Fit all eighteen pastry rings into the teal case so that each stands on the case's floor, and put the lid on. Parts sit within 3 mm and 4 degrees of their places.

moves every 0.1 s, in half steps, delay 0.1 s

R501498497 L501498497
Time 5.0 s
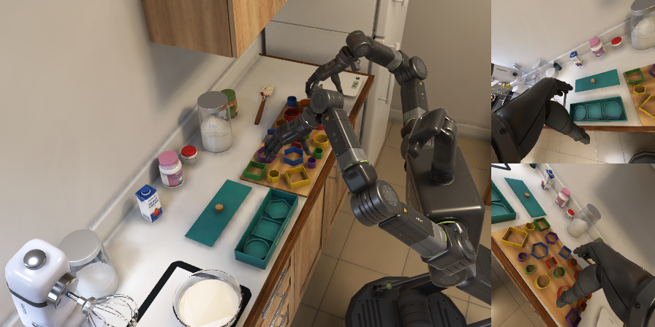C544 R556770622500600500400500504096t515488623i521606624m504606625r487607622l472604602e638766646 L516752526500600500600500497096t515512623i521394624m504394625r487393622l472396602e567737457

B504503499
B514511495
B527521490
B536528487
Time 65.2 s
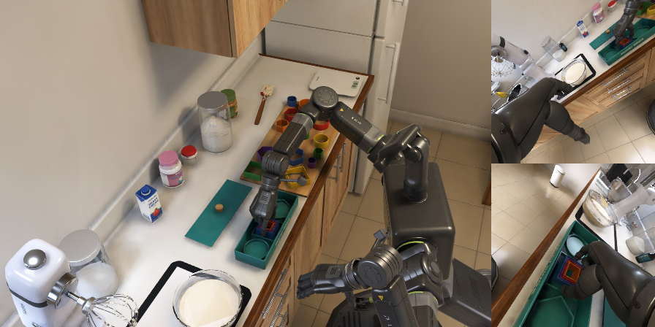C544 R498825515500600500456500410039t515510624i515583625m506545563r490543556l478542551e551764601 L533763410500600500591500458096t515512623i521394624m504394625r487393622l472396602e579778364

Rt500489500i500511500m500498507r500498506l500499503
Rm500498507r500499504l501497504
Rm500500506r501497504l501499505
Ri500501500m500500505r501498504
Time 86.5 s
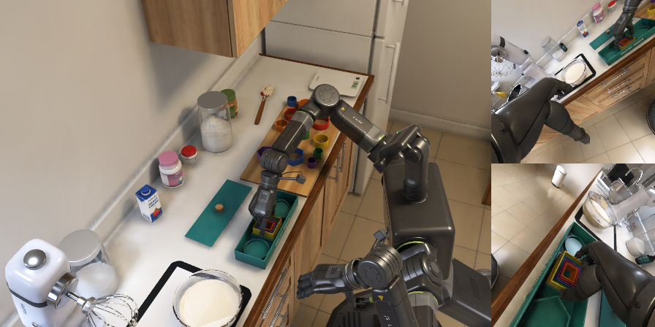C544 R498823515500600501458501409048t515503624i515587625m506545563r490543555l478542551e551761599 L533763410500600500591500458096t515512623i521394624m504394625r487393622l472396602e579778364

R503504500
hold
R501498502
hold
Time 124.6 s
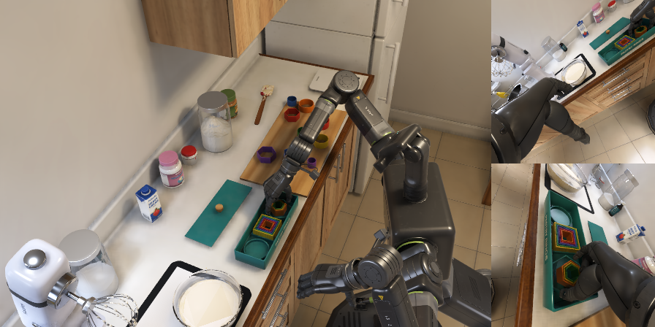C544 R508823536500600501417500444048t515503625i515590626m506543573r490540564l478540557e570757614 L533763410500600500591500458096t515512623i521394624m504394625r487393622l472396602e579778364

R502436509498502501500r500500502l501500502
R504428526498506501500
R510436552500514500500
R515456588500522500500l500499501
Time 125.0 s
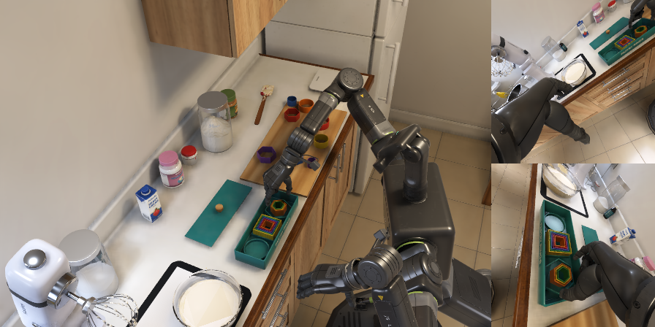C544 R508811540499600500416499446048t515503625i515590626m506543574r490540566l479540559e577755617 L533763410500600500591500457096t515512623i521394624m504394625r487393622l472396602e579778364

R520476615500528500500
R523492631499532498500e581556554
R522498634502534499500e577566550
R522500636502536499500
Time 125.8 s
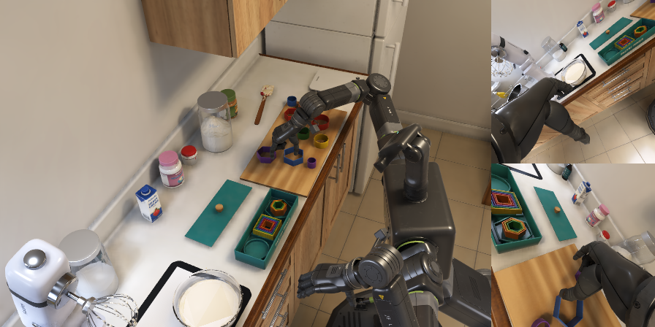C544 R517807594500600499400500492048t515503625i515590626m506543574r490540566l478539560e607780634 L533763410500600500591500458096t515512623i521394624m504394625r487393622l472396602e579778364

R521500635503534500500
R519500636502536499500
R519500636502536499500
R519498636502536499500
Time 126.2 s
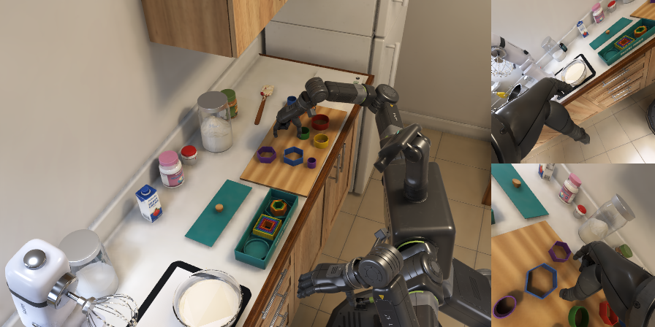C544 R521807621500600499401500517048t515503625i515590626m506543574r490540566l478539560e614792635 L534763410500600500591500458096t515512623i521394624m504394625r487393622l472396602e579778364

R521498638503536500500
R521498638503536500500
R520506633504536499500
R519516626503534497500
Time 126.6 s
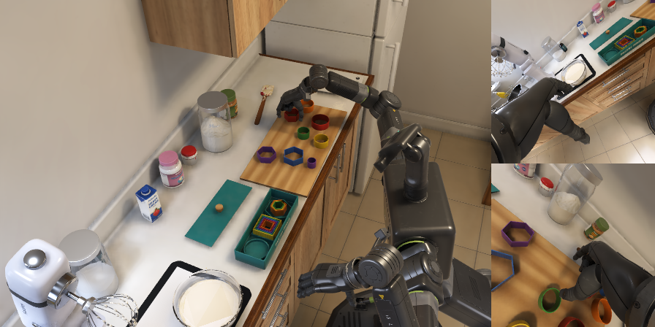C544 R526808649500600499409500541048t515503625i515590626m506543574r490540566l478539560e616797634 L534762410500600500591500458096t515512623i521394624m504394625r487393622l472396602e579778364

R516524608502528499500
R511530577503520500500e506506500
R507528544503512500500e508502501
R503520519e507504499
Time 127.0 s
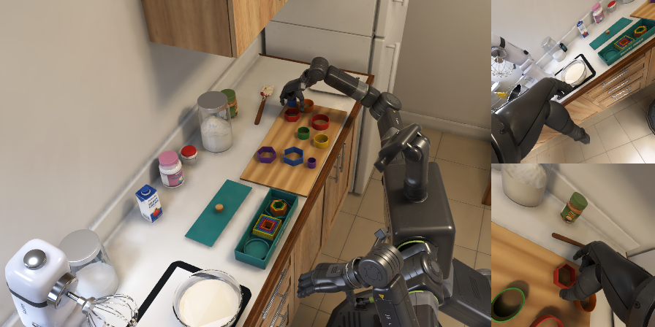C544 R529814666500600499416501554048t515503625i515590626m506543574r490540566l478539560e617798634 L534763411500600500591500458096t515512623i521394624m504394625r487393622l472396602e579778364

R498508504503502500500
hold
hold
hold
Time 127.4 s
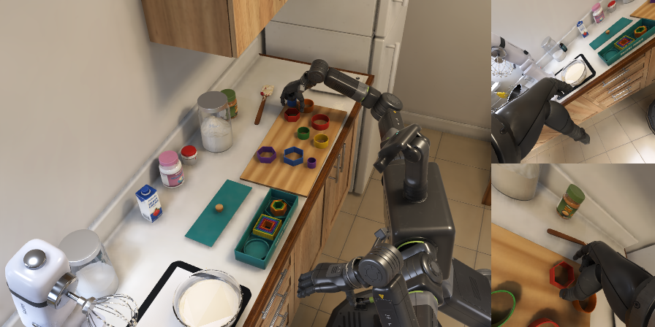C544 R528815666500600500416500555048t515503625i515590626m506543574r490540566l478539560e618799634 L534762410500600500591500457096t515512623i521394624m504394625r487393622l472396602e579778364

hold
hold
R499498498
R499498496
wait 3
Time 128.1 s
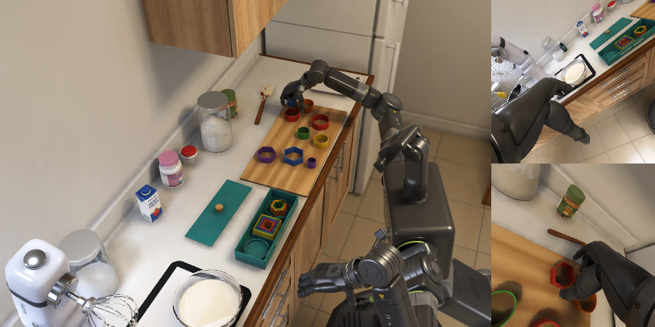C544 R528815666500600500416500555048t515503625i515590626m506543574r490540566l478539560e618799634 L534762410500600500591500457096t515512623i521394624m504394625r487393622l472396602e579778364

R500506500
R499514498
R499522498
R499526498
R499528498
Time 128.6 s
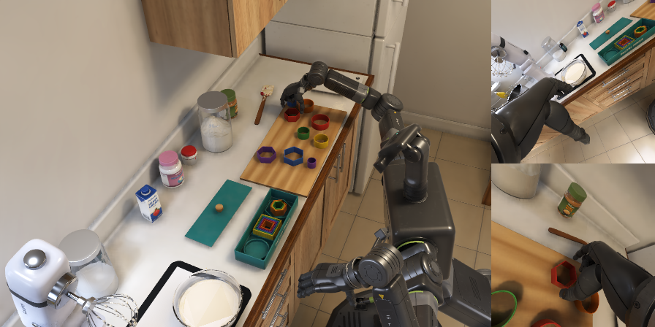C544 R528819666500600500416500555048t515503625i515590626m506543574r490540566l478539560e618800634 L534762410500600500591500458096t515512623i521394624m504394625r487393622l472396602e579778364

R500526497
R500518497
R499510498
R500504500
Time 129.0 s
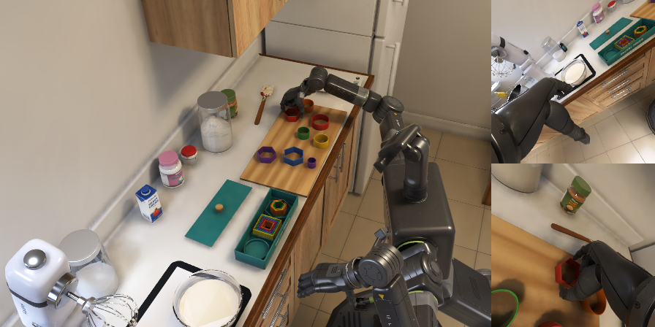C544 R528823666500600500416500555048t515503625i515590626m506543574r490540566l478539560e620802634 L534762410500600500591500458096t515512623i521394624m504394625r487393622l472396602e579778364

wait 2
R499498498
hold
Rt500504500i500496500
Rt500509500i500491500
Rt500510500i500490500
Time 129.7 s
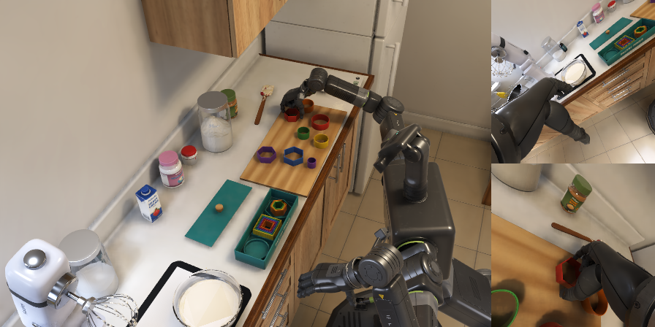C544 R528824666500600500416500555043t515507625i515586626m506543574r490540566l478539560e620802634 L534762410500600500591500458096t515512623i521394624m504394625r487393622l472396602e579778364

Rt500510500i500491500
Rt500501500i500498500r500500499
Rt501506499i501493499m500500498r500500497l501501498
Rt501511499i501488499m500500497
Rt501513499i501488499m500500497r500500497l501501497
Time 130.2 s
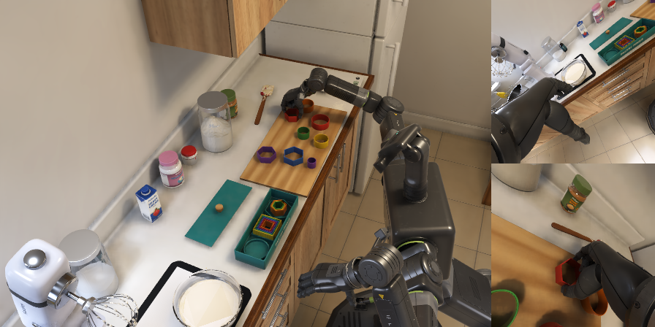C544 R528824666500600500416500555036t515511625i515580626m506543573r490540565l479539559e620802634 L534762410500600500591500458096t515512623i521394624m504394625r487393622l472396602e579778364

R499494498t501516498i501485498m500500497r500500497
R499488498t501516498m500500497r500500497l500500498
R499472498m500500497r500500497l500500498
R500450500m500500497r500500497l500500498
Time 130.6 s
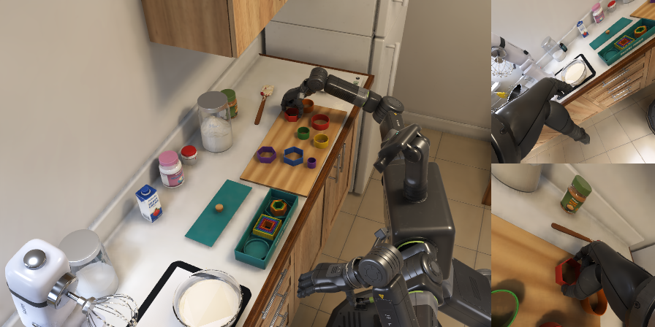C544 R528822666500600500416500555034t515512624i515580626m506543569r490540561l479540556e619802634 L534762410500600500591500458096t515512623i521394624m504394625r487393622l472396602e579778364

R498434491500498500500
R496430474500494500500i501484498m500500497r500501497l500501498
R490442445500486500500
R485466412499476498500m500500497l500501498
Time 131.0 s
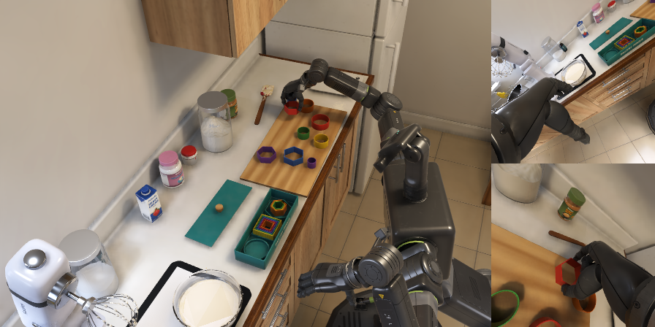C544 R527809661500600500414500551034t515512624i515580626m506544565r490541558l478541553e616797634 L534762410500600500591500458096t515512623i521394624m504394625r487393622l472396602e579778364

R482484387500470500500
R479494371500466500500t500516498m500501498r500501499l500501498
R479498365499464498500
R477498362499464498500
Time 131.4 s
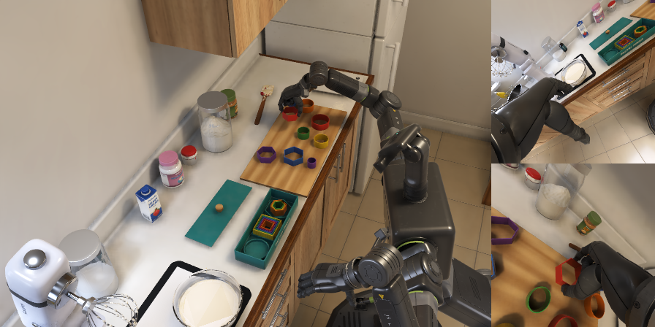C544 R524807636500600501404500530035t515512624i515580626m506544563r490542557l478542551e615795634 L534762410500600500591500458096t515512623i521394624m504394625r487393622l472396602e579778364

R478500364498464501500r499501499
R478500364498464501500
R479500365497464500500
R478500364499464498500
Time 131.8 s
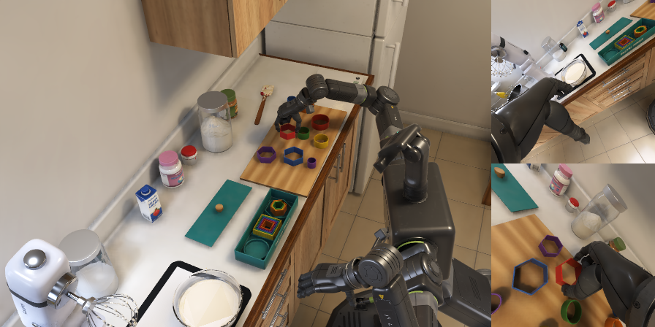C544 R519807608500600501400500505035t515512624i515580626m506544563r489542556l478542551e611787634 L534762410500600500591500458096t515512623i521394624m504394625r487393622l472396602e579778364

R478500364499464498500e455434491
R476498365498464501500e447432485
R477500362496464501500e439432478
R477498362498464501500e434428472
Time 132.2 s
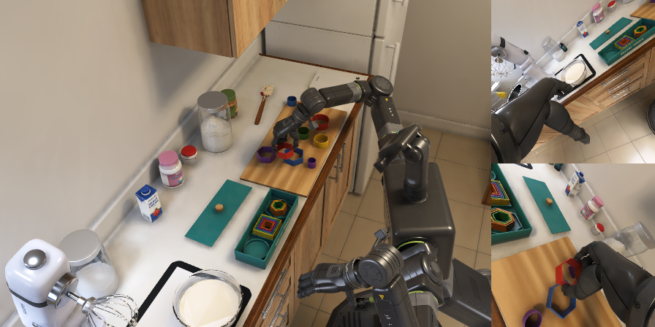C544 R515807584500600501402501483035t515512624i515580626m506544563r489542556l478542551e601772631 L533763410500600500591500458096t515512623i521394624m504394625r487393622l472396602e579778364

R478500364498464501500e425430462
R478500364498464501500e420436456
R478504366497464500500
R478510376497466500500
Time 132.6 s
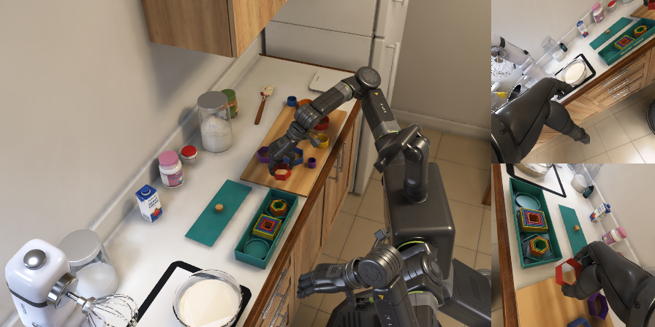C544 R510807553501600501410501456035t515512624i515580626m506544563r489542556l478542551e584758622 L533763410500600500591500458096t515512623i521394624m504394625r487393622l472396602e579778364

R482520399496472501500
R490526433497482503500
R494526463498490501500
R498518486
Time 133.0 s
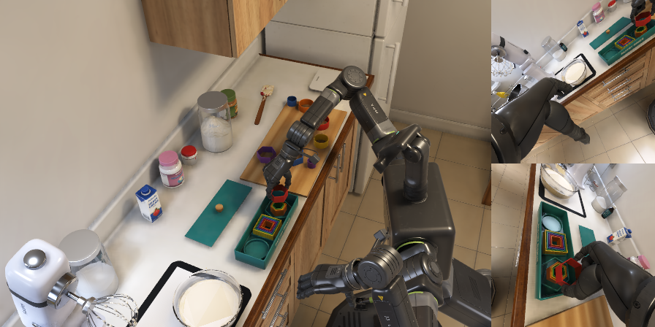C544 R508811538500600501418501443035t515512624i515580626m506544563r489542556l478542551e573754614 L533763410500600500591500458096t515512623i521394624m504394625r487393622l472396602e579778364

R499508498
hold
R500500503498500501500
hold
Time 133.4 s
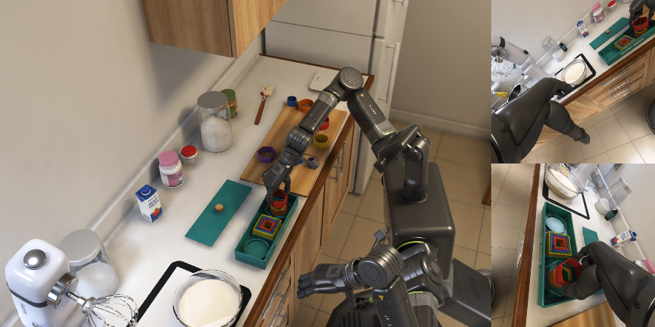C544 R508813537500600501418500443035t515512624i515580626m506544563r489542556l478542551e573754614 L533763410500600500591500457096t515512623i521394624m504394625r487393622l472396602e579778364

hold
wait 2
R503498503
hold
R503498503
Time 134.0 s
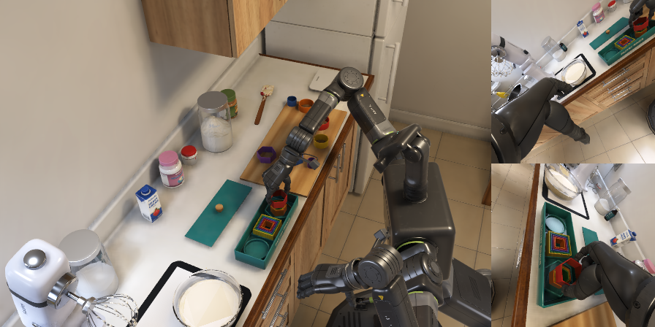C544 R508813537500600500418500443035t515512624i515580626m506544563r489542556l478542551e573754614 L533763410500600500591500458096t515512623i521394624m504394625r487393622l472396602e579778364

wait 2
R501500502
R503502500500502500500
R504506499
R503508500500502500500
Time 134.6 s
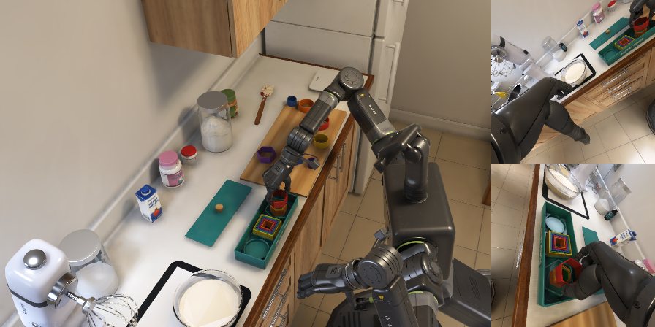C544 R508814537500600500418500443035t515512624i515580626m506544563r489542556l478542551e573754614 L533763410500600500591500458096t515512623i521394624m504394625r487393622l472396602e579778364

R501510502
R501512502
R503512500
R501510502
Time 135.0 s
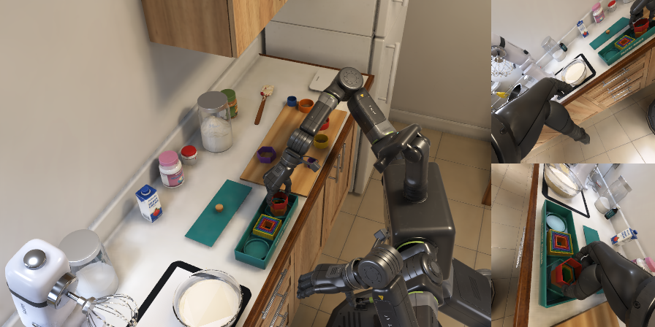C544 R508816537500600500417500444035t515512624i515580626m506544563r489542556l478542551e572754614 L533763410500600500591500458096t515512623i521394624m504394625r487393622l472396602e579778364

R501510502
R501510502
R501510502
R501510502
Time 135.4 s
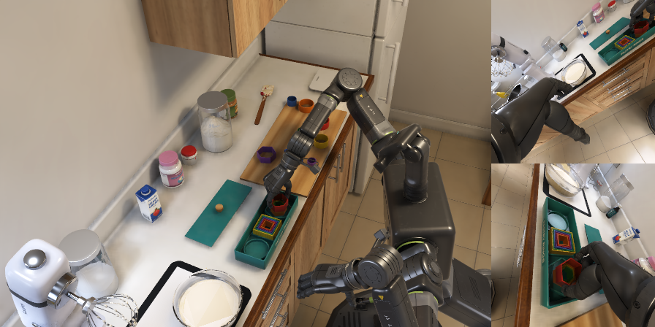C544 R508819537500600500417500444035t515512624i515580626m506544563r489542556l478542551e572755614 L533763410500600500591500458096t515512623i521394624m504394625r487393622l472396602e579778364

R501510502
R501510502
R501512502e495512504
R500512503t499515498i502484498r500501500
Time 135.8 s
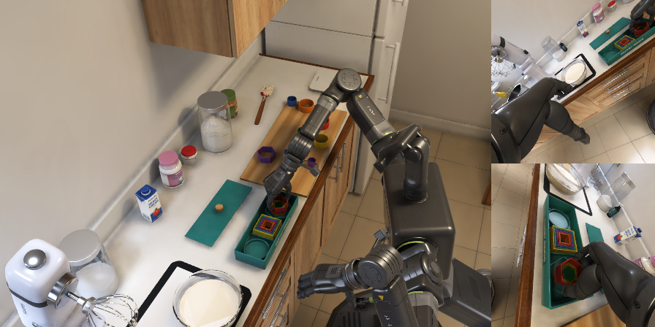C544 R508822536500600500417500444035t515512624i515580626m506544563r489542556l478542551e571756614 L533763410500600500591500457096t515512623i521394624m504394625r487393622l472396602e579778364

R500512503
R501508502
R503510500
R501508502t502515499
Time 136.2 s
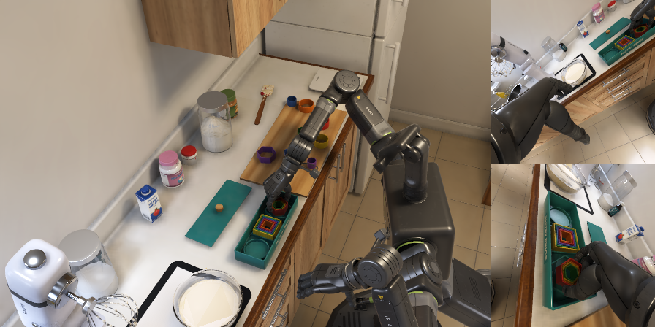C544 R508824537500600500417500444035t513512624i515580626m506544563r490543556l478542551e570757615 L533763410500600500591500457096t515512623i521394624m504394625r487393622l472396602e579778364

hold
hold
hold
Rt501511499i501489499
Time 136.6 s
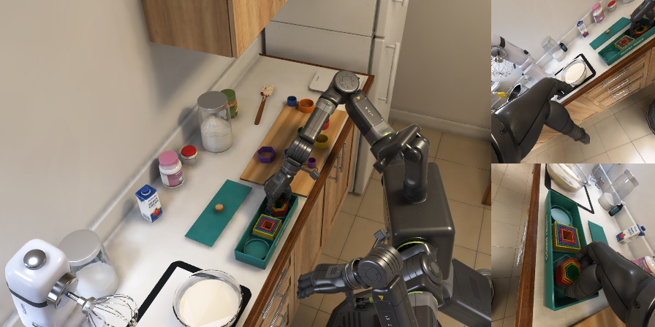C544 R508825537500600500417500444037t513511625i515581626m506544563r490543556l478542551e570758615 L533763410500600500591500457096t515512623i521394624m504394625r487393622l472396602e579778364

Rt500503500i500497500
Rt500499500i500501500
Rt500499500i500501500
Rt500498500i500502500
Rt500498500i500502500
Rt500494500i500507500m500499502r500499502l500499501
Rt501490500i500511500m500499506r500498503l500498504
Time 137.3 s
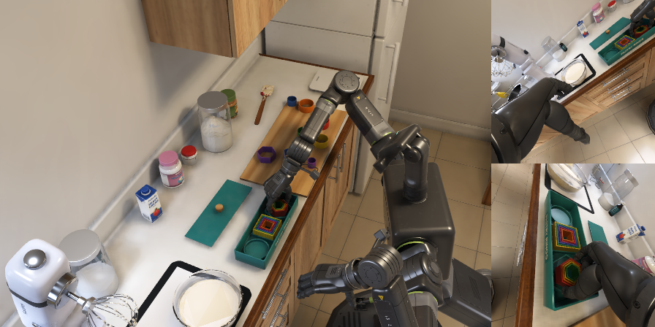C544 R508825537500600500417500444041t513508625i515584626m506544563r490543556l478542551e570758615 L533763410500600500591500458096t515512623i521394624m504394625r487393622l472396602e579778364

Ri500510500m500498507r501497504l501497504
Rm500499507r500499506l501499505
R501498502t501498500m500500506r500500504
R501492502m500501504r500500503l500500503
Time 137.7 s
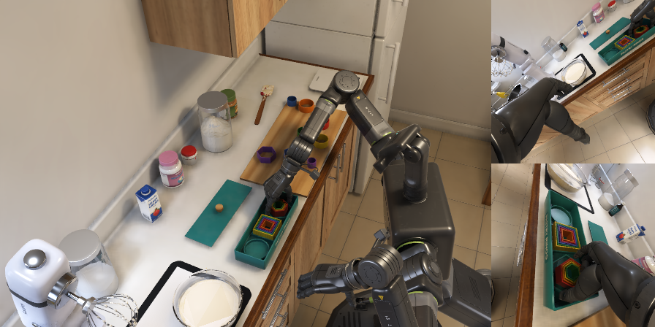C544 R508825537500600500417500444054t515499625i515594626m506543573r490541563l478540557e570758615 L533763410500600500591500458096t515512623i521394624m504394625r487393622l472396602e579778364

R501480502r500500502l501499502
R501458502r500500502l500500502
R500440506r500500502l501500502
R498430520
